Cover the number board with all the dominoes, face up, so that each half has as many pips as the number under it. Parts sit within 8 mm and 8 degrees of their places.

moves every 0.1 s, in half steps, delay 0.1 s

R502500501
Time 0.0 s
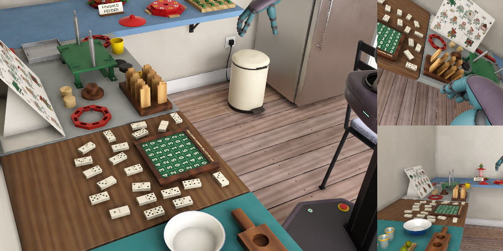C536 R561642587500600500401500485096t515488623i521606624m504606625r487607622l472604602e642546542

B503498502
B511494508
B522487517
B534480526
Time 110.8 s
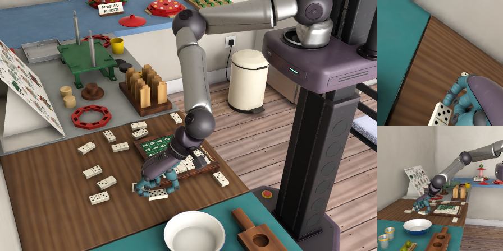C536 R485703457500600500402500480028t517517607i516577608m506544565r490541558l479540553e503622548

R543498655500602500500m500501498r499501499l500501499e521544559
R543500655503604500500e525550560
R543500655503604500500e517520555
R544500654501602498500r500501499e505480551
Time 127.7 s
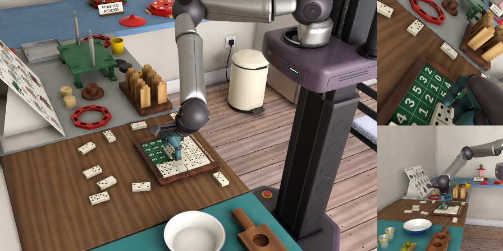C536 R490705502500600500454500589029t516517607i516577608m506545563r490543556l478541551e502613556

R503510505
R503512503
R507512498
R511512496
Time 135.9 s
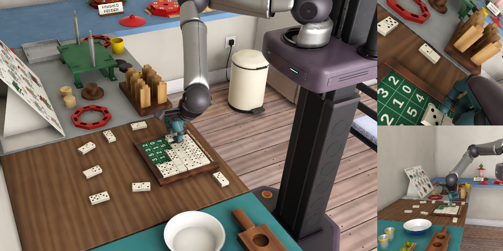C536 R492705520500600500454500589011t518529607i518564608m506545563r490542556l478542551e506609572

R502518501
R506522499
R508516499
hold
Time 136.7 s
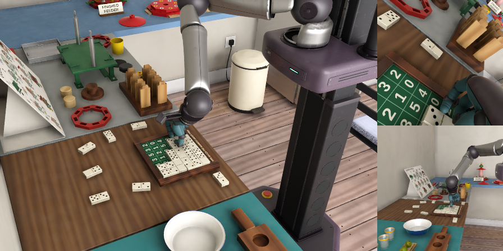C536 R493709520500600500454500589011t518529607i518564608m506545563r490543556l478542551e506611571

Rt500497501
Rt500498500
hold
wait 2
R500486500497500500500
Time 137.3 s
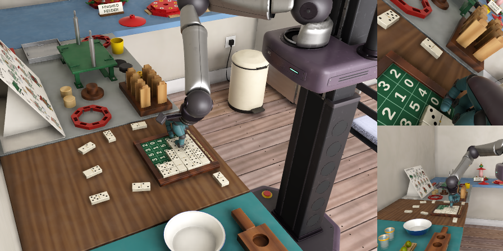C536 R494709520500600500454500589015t518526607i517567608m506545563r490542556l478541551e506611571

R497472500497498500500t499494500i499506500m500500502r500500501l500499501
R476462498497480500500t497486506i497516507m500499506r500498503l501497503
R451464496500458500500t497486508i498515507r500499506l500498505e501448514
R415474492500430500500t498490506m500500506r500499504e504442517
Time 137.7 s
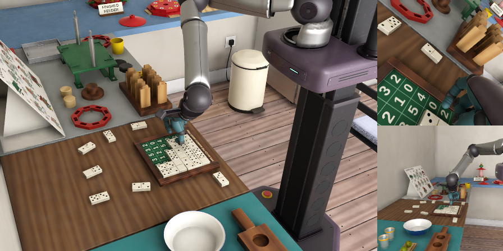C536 R492704520500600499449501586029t516517610i515578613m506544567r490540558l479539553e506608572

R390486489502410501500t498496502m500500506r500500503l500500502e508438522
R374494489500398503500r500500502l500501503e513438529
R370498488499392502500t501500500m500500503r500500502e516444531
R368498487499390502500t501500500r500500502e517454532
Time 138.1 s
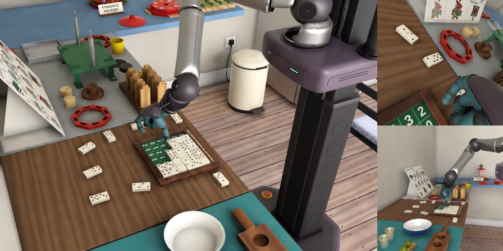C536 R473702518500600500413500550038t514510614i515583615m506543573r490540563l478539557e507598576

R368498487499390502500r500500502l501500501e513460521
R371500486499392502500r500500502e502464494
R377500489499396502500r500500502e490454458
R397498490499412502500l500499501e480450424
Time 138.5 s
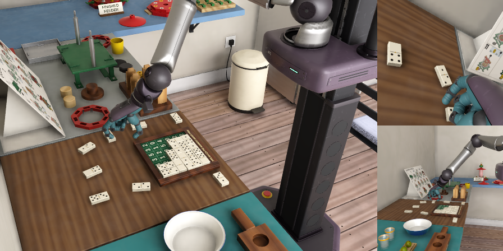C536 R451703516501600500401501488038t515510614i515583615m506544574r490540565l479540559e509591578

R420496490497432503500e476450397
R435494490497448503500e474456362
R441492493497456503500e479472356
R441492493497456503500
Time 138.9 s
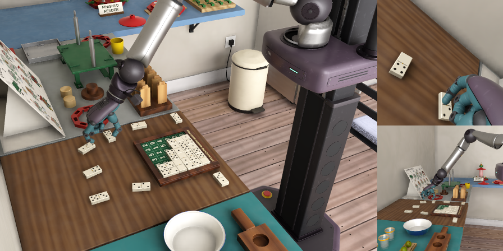C536 R437703514501600500414501449038t515510614i515583615m506544574r490540566l479539560e505582562

R438504493499452502500
R438520493500448500500
R457522495500460500500
hold
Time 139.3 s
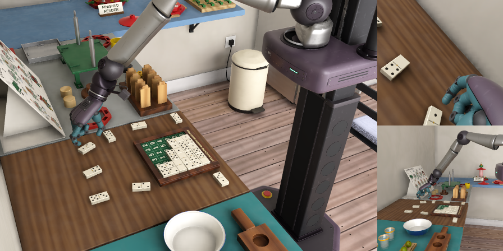C536 R425704513500600500432500427038t515510614i515583615m506544574r490540566l478539560e502586544

hold
hold
hold
R503512497
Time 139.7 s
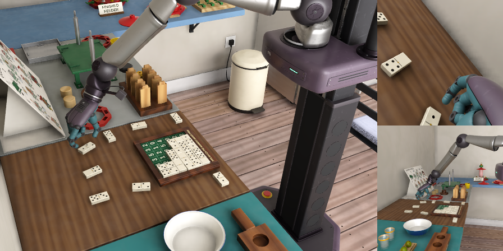C536 R424705513500600499436499423038t515510614i515583615m506544574r490540566l478539560e501591543

R504526498503500500500
R504536498
R503534500
R503524500
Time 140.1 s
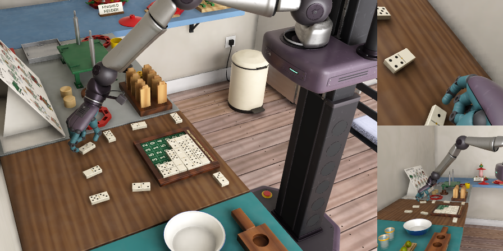C536 R424710512500600500436500423038t515510614i515583615m506544574r490540566l478539560e501594542

Rt501503496i501495493
R502504501t501505493
R502502501t501505494i500496494
Rt500504496i500496498
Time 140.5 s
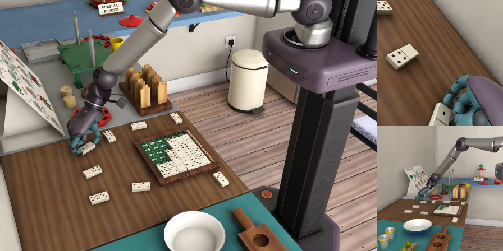C536 R424712512500600500436500423032t516514609i516578609m506544574r490540566l478539560e500597542

Rt500505498i500496499
Rt500501500i500499500
Rt500503500i500497499m500500498r500500498l500501498
Rm500500497r500500497l501500497
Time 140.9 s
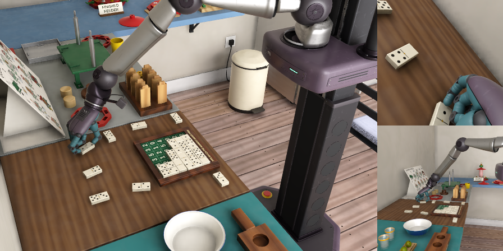C536 R424712512500600500436500423029t516517607i516577608m506544574r490540566l478539559e500598542

Rt501504499i501495499m500500497l501500497
Rm500500497r500500497l501500498
R503496500i501494499m500500497l500501498
R503480500t500505499m500500497r500500497
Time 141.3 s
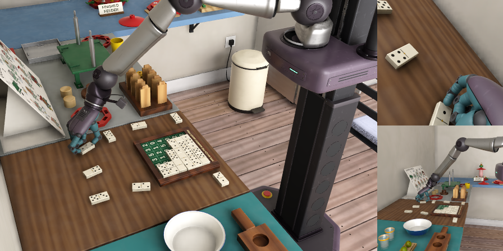C536 R424712512500600501436500423028t516517607i516577608m506544570r490540562l479539556e500597542

R506458499497504500500t500506499i501493498m500500497l500501498
R521442497499520502500i501492498m500500497r500501497l500501498
R540442492499540502500
R554460488500550500500t500507498m500500497r499501498l500501498e516414524
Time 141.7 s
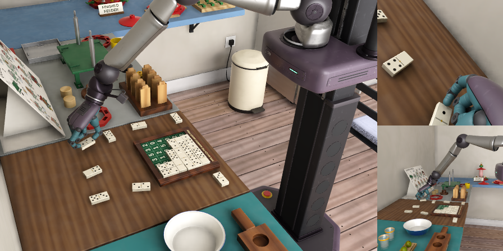C536 R425707512500600500434500425028t517517607i516577608m506544567r491540560l479541554e501592543

R557482488500550500500e512452554
R557498490501546498500m500501498r500501498l500501498e511498603
R556502489500546497500e512534630
R559498489500552497500e514546615
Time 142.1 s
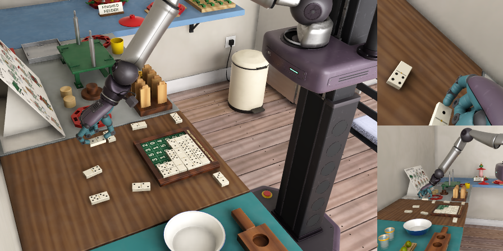C536 R435703510500600500414500450028t517517607i516577608m506544563r490541557l478542552e503581553

R575494482500570500500t499507498r499501499e509538567
R594494474502590501500e501532524
R610494471500604503500
R614496472502610501500
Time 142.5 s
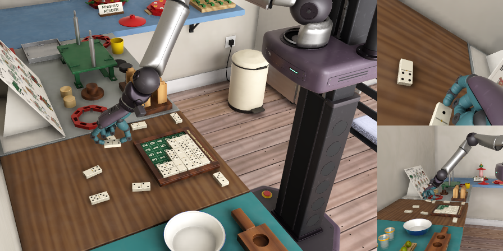C536 R448703507501600499400501491029t516518607i516577608m506545563r490542556l478542551e505588568

R618498473502612501500
R620500475501612498500e480542424
R620500475501610498500e483554423
R616504476503606497500e485564433
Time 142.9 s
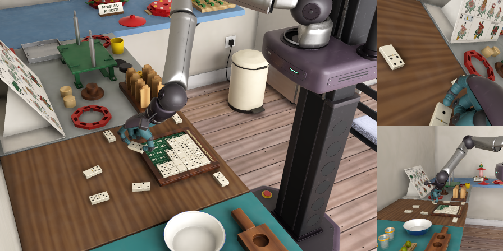C536 R468702502499600498416500554029t516518607i516577608m506545563r490542556l478542551e502593559

R600514479503590497500e491562435
R578522484503570497500e496554452
R546518491501542498500
hold
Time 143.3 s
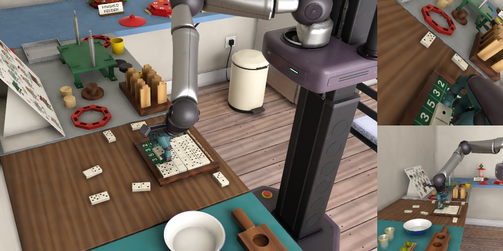C536 R484704499500600499452501588029t516518607i516577608m506545563r490542556l478542551e501603550

R506502499
hold
hold
hold
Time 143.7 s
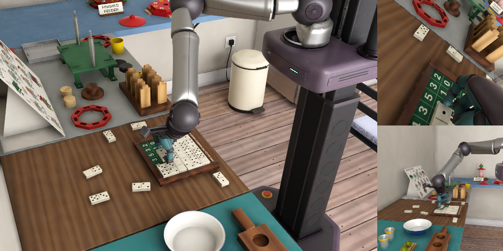C536 R485705498500600499457501590029t516518607i516577608m506545563r490542556l478542551e501605548

R503502505494498513500
R505506509491498524500
R505510509491498524500
R503512505494498513500
R506514499
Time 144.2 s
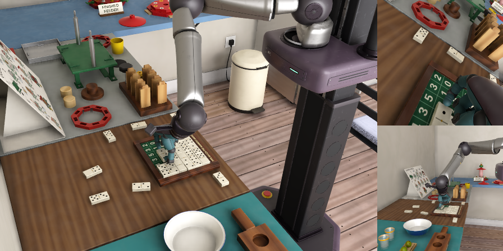C536 R485706499492600496456500590029t516518607i516577608m506545563r490542556l478542551e501605549

R511514496
hold
R508504499t500505499i501494498
R504500501t500501500i500498499
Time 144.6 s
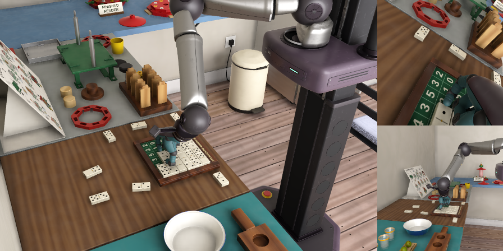C536 R486708499488599494455500589029t516518607i516578608m506545563r490542556l478542551e501606549

R503498503t500499501i500501502
Rt499498501i499502504
hold
Ri500499499
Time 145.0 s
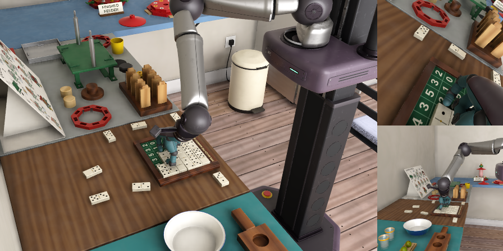C536 R486708499489599494455500589030t516517607i516579610m506545563r490542556l478542551e501606549

Rt499498500
hold
R500496500
R500486500
R500474497
R490472481501506498500t500498502i500501501m500499505r500500503l501498503
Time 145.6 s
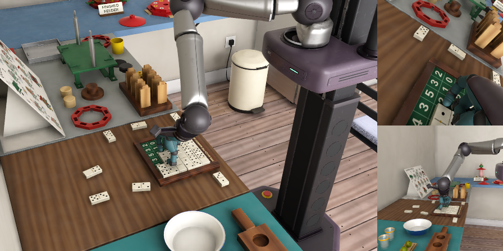C536 R486708499488599494455500589031t515515607i516578609m506545563r490542556l478542551e501606549

R479478459501514496500t501504499i501496498m500499511r501498510l501497509e499508470
R462488430504524493500t502510498i501491498
R452496411505532488500t500502500i499500500r500499506l500499505
R444498399505536488500t500505498i500497498m500500499r500500499l500500499
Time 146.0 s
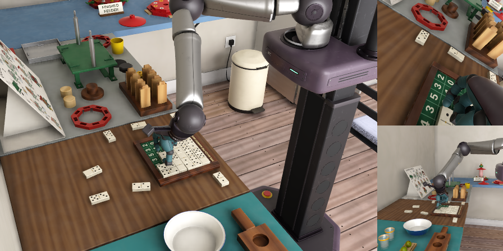C536 R484704495490599495459500591028t516516608i516576609m506543571r490541562l479539557e500606544

R444502399503536487500t500502500i500497500m500500501r500500501l501500500
R452512411502530488500t501503499i501495499m500500501r500500501l500500501
R462522430500524490500t501501500l500500501
R476520460501516496500
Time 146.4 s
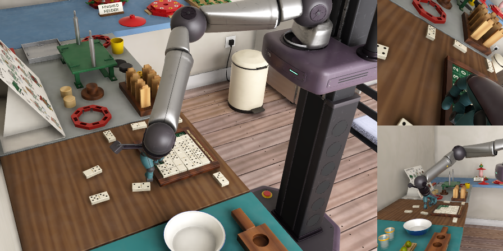C536 R474704476498600500481500598019t516523606i517570608m506544574r490540566l479539559e503613525

Rt500503499i500497499m500500498r500500498l500500498
Rt499500500i500499500m499500500r499500500l501500500
Rt500502499i500497499m500500499r500500499l500500499
Rt500500501i500502501m500500501r500500501l500500501
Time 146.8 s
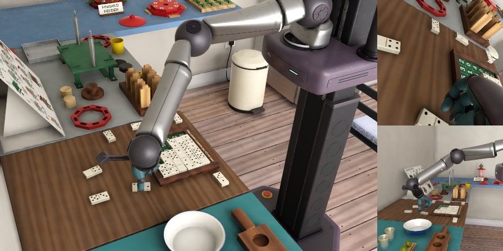C536 R471707470500600501488499599016t517525606i517568607m506544573r490540565l479539559e506617516

hold
hold
hold
R500498503
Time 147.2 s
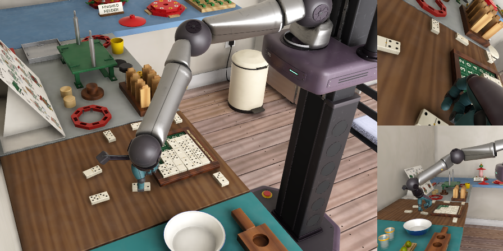C536 R471707470500600500488500599017t517525607i517569608m506544574r490540566l478539560e506617517

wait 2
R502512504498500499500
R502526504
R502532504
R502526501
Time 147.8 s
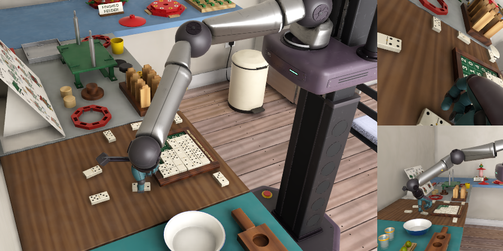C536 R471710471500600500488500599017t517525607i517569608m506544574r490540566l478539560e506618517

R502514501
Rt501505500i501495500
R500500503
Ri500495500
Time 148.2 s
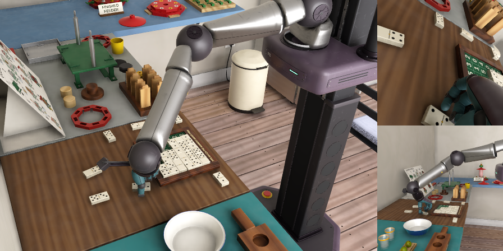C536 R471713471500600500488500599013t517527607i518567608m506544574r490540566l478539560e507620516

R499498502i500495500
Rt500499499i500498499
Rt500501498i501496498m500500498r500500498l501500498
Rt500502498m500500497r500500497
